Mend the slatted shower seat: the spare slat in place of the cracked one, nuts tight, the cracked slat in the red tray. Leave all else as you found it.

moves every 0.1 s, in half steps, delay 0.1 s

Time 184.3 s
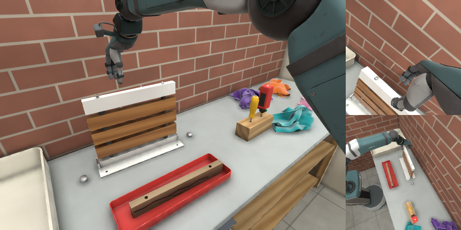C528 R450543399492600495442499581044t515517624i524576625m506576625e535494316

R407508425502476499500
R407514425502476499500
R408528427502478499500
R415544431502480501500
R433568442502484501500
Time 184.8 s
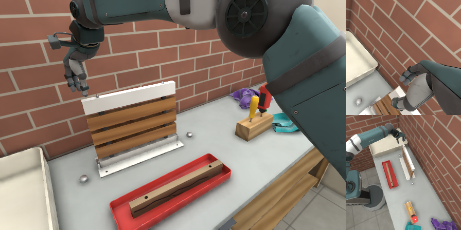C528 R427548381494600496427499568044t515517624i524576625m506576625e525499312

R450588457504486501500
R467606470504488499500
R478612482502492499500
R487614488502494499500
R492616492502494501500
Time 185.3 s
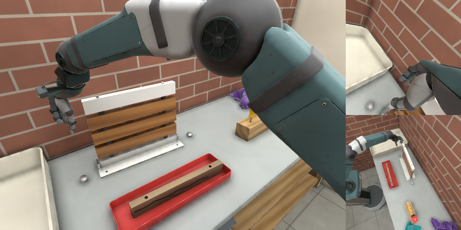C528 R417572373496600498420498560044t515517624i524576625m506576625e518504311

R494618492504494501500
R495618495502496499500
R497616497502496499500
R499614498502496499500
R501606498504496501500
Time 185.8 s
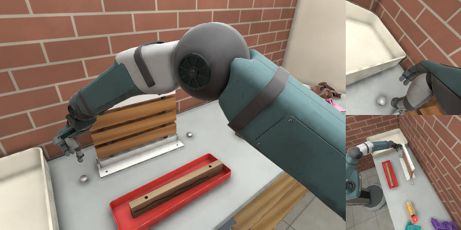C528 R416602371497600500417497556044t515517624i524576625m506576625e512513314

R500590500
R500554500502498501500
hold
hold
hold
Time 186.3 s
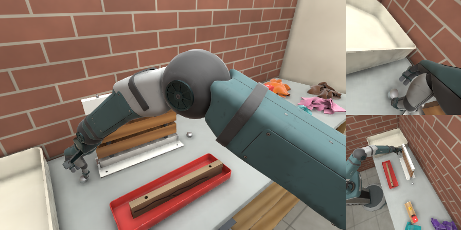C528 R416617371496600502416496555044t515517624i524576625m506576625e508521316

R501518504t500501500
R501536504499500498500t501509499i500496500m500496499
R501542504t500503500i500497500m500497500
R499534502t501511498i500495499m500494499
R499520502t500498500i501500500m500500501
